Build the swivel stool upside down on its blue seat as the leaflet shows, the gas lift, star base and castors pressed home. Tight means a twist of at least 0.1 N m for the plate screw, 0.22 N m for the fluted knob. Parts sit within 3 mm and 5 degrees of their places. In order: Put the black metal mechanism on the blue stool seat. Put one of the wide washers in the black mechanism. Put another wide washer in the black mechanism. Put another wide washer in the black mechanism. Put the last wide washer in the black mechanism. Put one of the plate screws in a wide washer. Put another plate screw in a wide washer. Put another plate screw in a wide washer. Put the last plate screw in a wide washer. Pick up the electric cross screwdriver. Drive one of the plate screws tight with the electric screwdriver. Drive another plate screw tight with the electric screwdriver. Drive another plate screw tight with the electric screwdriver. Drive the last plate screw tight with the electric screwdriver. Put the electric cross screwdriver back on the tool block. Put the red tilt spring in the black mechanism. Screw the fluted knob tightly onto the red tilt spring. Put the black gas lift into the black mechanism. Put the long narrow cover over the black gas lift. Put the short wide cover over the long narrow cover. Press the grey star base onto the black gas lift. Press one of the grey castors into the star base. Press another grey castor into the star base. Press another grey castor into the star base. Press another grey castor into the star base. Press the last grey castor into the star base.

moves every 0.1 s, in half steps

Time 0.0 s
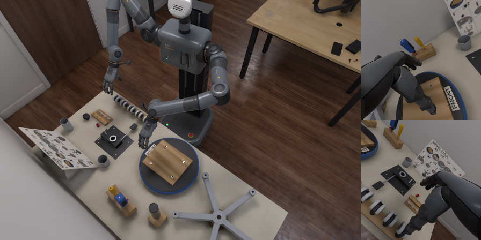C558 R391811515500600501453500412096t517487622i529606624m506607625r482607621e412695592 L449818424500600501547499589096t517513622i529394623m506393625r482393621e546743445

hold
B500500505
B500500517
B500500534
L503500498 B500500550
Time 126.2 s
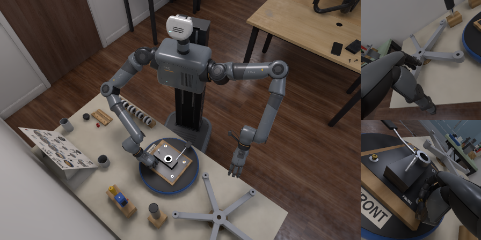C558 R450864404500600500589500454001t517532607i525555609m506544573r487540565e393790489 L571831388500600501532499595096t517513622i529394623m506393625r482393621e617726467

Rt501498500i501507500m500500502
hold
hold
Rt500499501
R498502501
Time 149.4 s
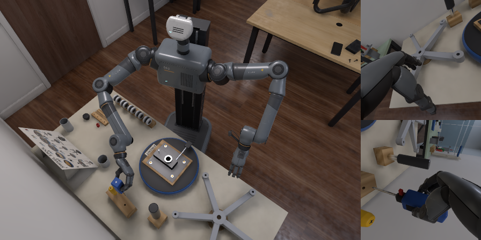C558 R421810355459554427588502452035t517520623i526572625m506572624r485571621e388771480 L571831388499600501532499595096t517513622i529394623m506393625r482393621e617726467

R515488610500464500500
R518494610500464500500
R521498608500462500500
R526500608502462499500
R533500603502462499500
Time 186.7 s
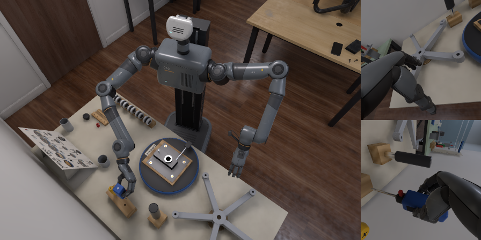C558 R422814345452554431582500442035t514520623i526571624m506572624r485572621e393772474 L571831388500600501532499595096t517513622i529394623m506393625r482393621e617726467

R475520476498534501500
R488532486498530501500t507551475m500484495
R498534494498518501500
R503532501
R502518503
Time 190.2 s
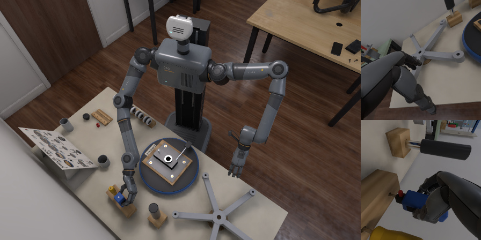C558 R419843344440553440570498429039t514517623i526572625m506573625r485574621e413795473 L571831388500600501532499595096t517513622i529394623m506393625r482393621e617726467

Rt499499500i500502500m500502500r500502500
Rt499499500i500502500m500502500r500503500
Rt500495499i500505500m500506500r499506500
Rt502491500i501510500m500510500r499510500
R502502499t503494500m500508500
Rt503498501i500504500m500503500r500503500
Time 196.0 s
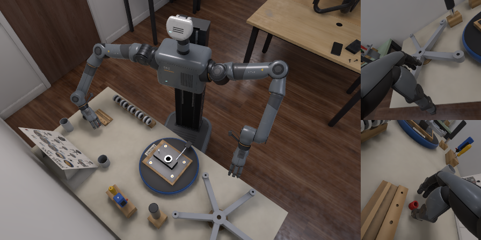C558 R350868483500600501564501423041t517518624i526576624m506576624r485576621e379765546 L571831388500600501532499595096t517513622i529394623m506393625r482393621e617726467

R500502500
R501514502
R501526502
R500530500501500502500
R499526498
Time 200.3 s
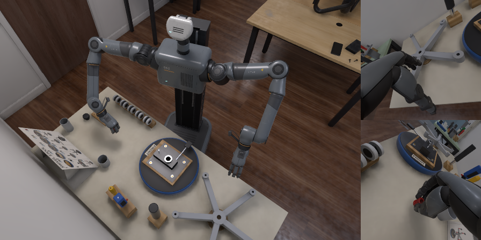C558 R389851461499600501574501433012t517532623i525559625m506562625r487554621e376750541 L571831388500600501532499595096t517513622i529394623m506393625r482393621e617726467

R591468449499492498500t502514495
R591468449502492499500t502516495i499491497
R591468449502490499500t502514496i499493498
R591468449499490498500t502515495i499492497
R591468449499492498500t502513496i499493498
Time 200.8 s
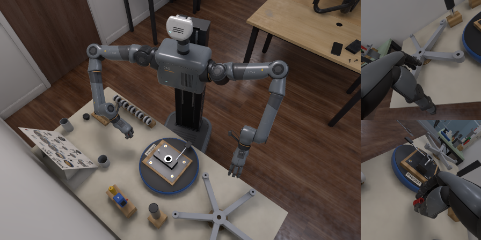C558 R417842444499600500581501441012t516532623i525559625m506562625r487554621e374756531 L571831388500600501532499595096t517513622i529394623m506393625r482393621e617726467

R592466451500492500500
R593466448500490500500t502514496i499492498
R593468448500490500500t502516495i499491497
R593468448499490498500t502514496i499492497
R591468449499492498500t502516495i499491497m500492497
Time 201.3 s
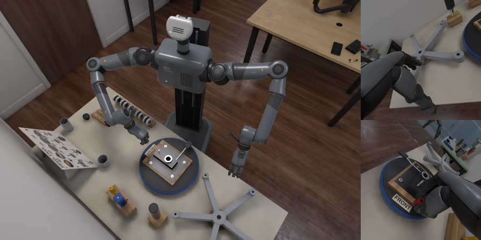C558 R443833430499600500586501449012t517532623i525559625m506562625r487554621e375765511 L571831388500600501532499595096t517513622i529394623m506393625r482393621e617726467

R591470449500492500500t502514496i499492497m500493497
R586482452500492500500t502516495i499491497
R575502457499492498500t502518494i499490496m500492496
R551520471499492498500t503519493
R521530488
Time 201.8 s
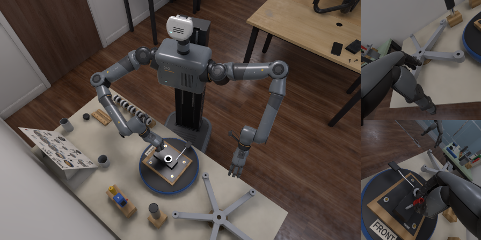C558 R464832417500600501590501456011t516532623i525559625m506562625r487554621e383773490 L571831388500600501532499595096t517513622i529394623m506393625r482393621e617726467

R502526499t502516495i499492497m500493497
R499512503t502512497i499493498
hold
R500500500
Rt502514496m500493498
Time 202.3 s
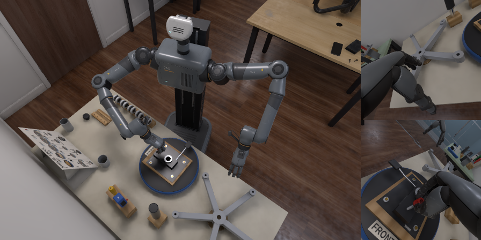C558 R464835417500600500590500456012t517532624i525559625m506562625r487554621e384774489 L571831388499600501532499595096t517513622i529394623m506393625r482393621e617726467

R498504501501500502500
R500512500502500503500
R501524497
R501538497
R500544500
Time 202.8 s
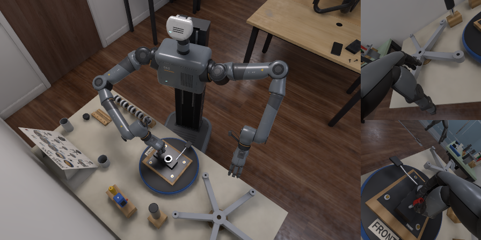C558 R464840417498600501590502456012t517532624i525559625m506562625r487554621e385776489 L571831388499600501532499595096t517513622i529394623m506393625r482393621e617726467

R499540503
R500532500
R500522500
R500514500
hold
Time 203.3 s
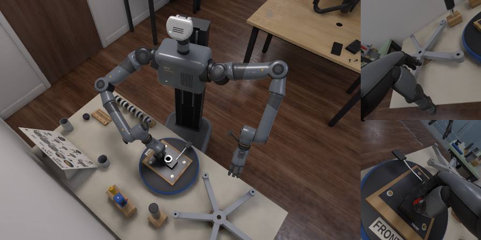C558 R464848417499600501590502456012t517532624i525559625m506561625r487554621e387780489 L571831388499600501532499595096t517513622i529394623m506393625r482393621e617726467

Ri499492497
Rt501516495i499491497m500493497 L500500500
Rt501518494i499490497m500492497
Rt501509497i500495498m500496498
Rt501500500i500501500m500500501
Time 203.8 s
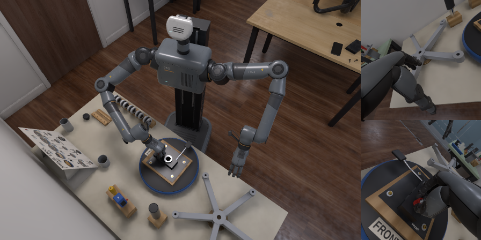C558 R464848417499600501590502456012t517531624i525559625m506561625r487554621e387780489 L571831388499600501532499595096t517513622i529394623m506393625r482393621e617726467

Rt500499500m500501500r500501500
R498502501t500499500i500502500m500502500r500502500
Rt500498500i500502500m500502500r500503500
Rt500498500i500503500m500503500r500504500
Rt500492500i501509500m500508500r499512500
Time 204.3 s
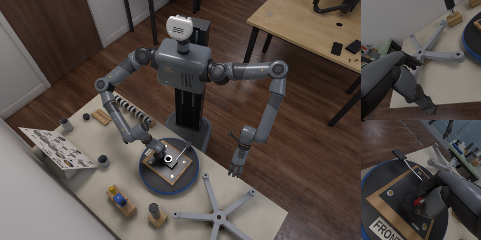C558 R464848417498600501590502456019t517528624i525563625m506565625r486558621e387780489 L571831388500600501532499595096t517513622i529394623m506393625r482393621e617726467

Ri501510500r499511500
Rt500495500r499511500
Ri500503500r499507500
Rr500504500
hold
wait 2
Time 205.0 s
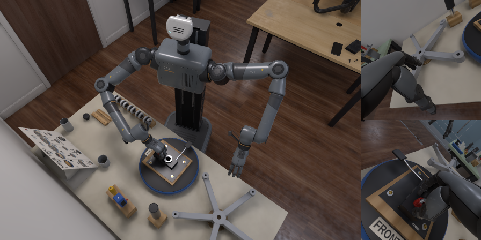C558 R464848417498600501590502456033t517522624i526572625m506572625r485572621e387780489 L571831388500600501532499595096t517513622i529394623m506393625r482393621e617726467

R500482500t500496500i500504500m500505500r500504500
R498464501t500490500i501510500m500510499r499510500
R487452506500504500500t500485500i501515500m500515499r499515500
R473448513500508500500r499511500
R442462524500516500500m500506500
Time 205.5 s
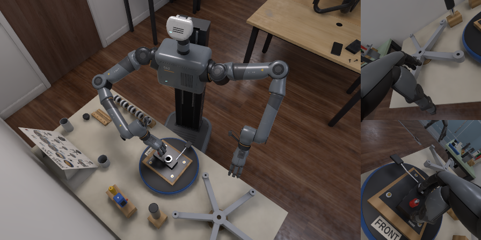C558 R462840418498600501589502454056t517511624i527583625m506584624r484584621e383775492 L571831388499600501532499595096t517513622i529394623m506393625r482393621e617726467

R413480539502524499500
R400494545502526499500
R397502544500526500500
R399508543500524500500 L500500500
R402514544501522502500
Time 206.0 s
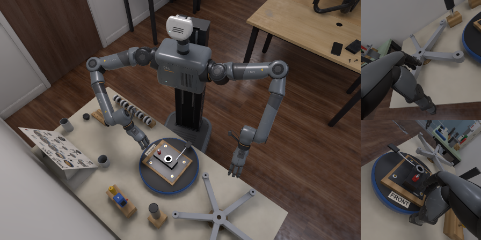C558 R435837430499600501575501434064t517506624i527587625m506587624r484587621e374763516 L571831388499600501532499595096t517513622i529394623m506393625r482393621e617726467

R403518545501522502500
R404518547500524500500
R406518553500524500500
R408518556500522500500
R410518560500522500500
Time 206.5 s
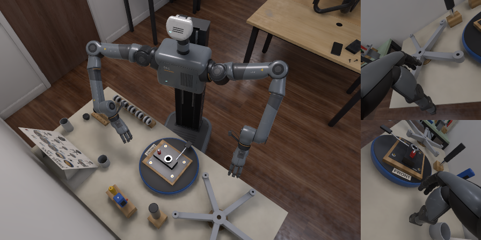C558 R409841445499600502559502419064t517506624i527587625m506587624r484587621e375750535 L571831388499600501532499595096t517513622i529394623m506393625r482393621e617726467

R413518560500524500500
R421516558500522500500
R430514554500520500500
R438514548500518500500
R449512539500514500500
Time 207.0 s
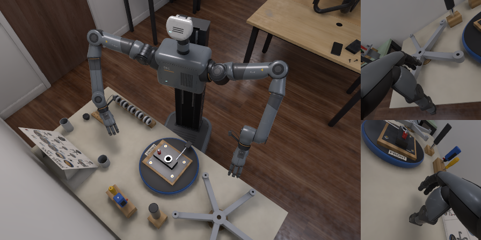C558 R388845460500600502541502409064t517506624i527587625m506587624r484587621e379736543 L571831388499600501532499595096t517513622i529394623m506393625r482393621e617726467

R456512532500512500500
R459512532501512502500
R451512538499514503500
R429514549498520501500
R413518558500524500500
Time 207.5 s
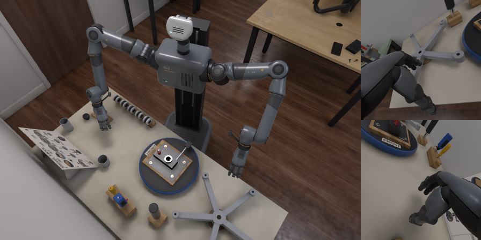C558 R374848471500600502529502404064t517506624i527587625m506587624r484587621e381727540 L571831388499600501532499595096t517513622i529394623m506393625r482393621e617726467

R406520558500524500500
R405520556500524500500
R407520555501524502500
R408522556501524502500
R408530554500526500500
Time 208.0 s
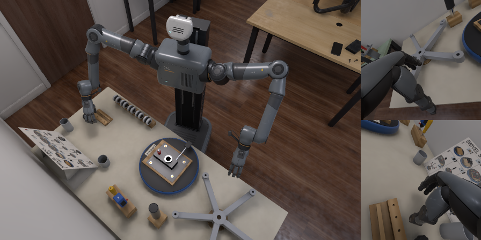C558 R348854487500600502506502400064t517506624i527587625m506587624r484587621e380732543 L571831388499600501532499595096t517513622i529394623m506393625r482393621e617726467

R412536551500526500500
R413542550499524503500
R427542541499522503500
R456536524500514500500
R479526509
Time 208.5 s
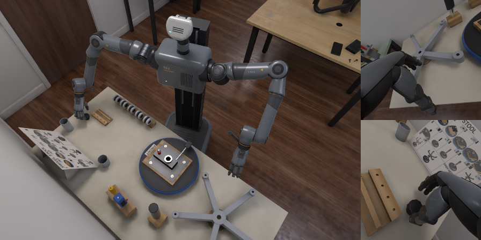C558 R329863499500600502486502401064t517506624i527587625m506587624r484587621e379748548 L571831388500600501532499595096t517513622i529394623m506393625r482393621e617726467

R493512500
hold
hold
hold
R499504503500498500500
R499508506500492500500
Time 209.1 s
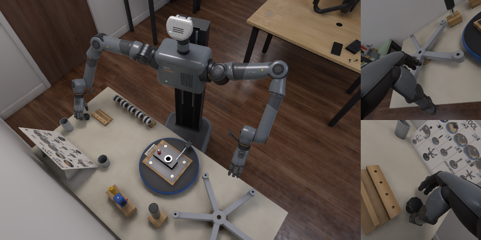C558 R327866500500600502486502401064t517506624i527587625m506587624r484587621e379751549 L571831388499600501532499595096t517513622i529394623m506393625r482393621e617726467

R501514504498484501500
R499520503498476501500
R501524502500474500500
R500522500500474500500
R500516500500480500500
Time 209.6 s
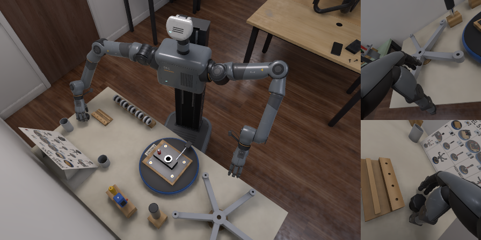C558 R327871501499600501507501400064t517506624i527587625m506587624r484587621e378760547 L571831388500600501532499595096t517513622i529394623m506393625r482393621e617726467

R500510500500488500500
R501504502
hold
hold
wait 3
R499500498
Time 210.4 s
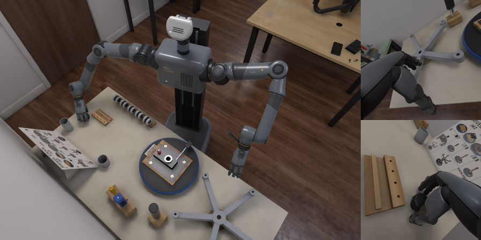C558 R328873501499600501512501401064t517506624i527587625m506587624r484587621e378762546 L571831388500600501532499595096t517513622i529394623m506393625r482393621e617726467

hold
hold
hold
Rt500504500i500495500m500495500r500495500
hold
Rt500504500m500495500
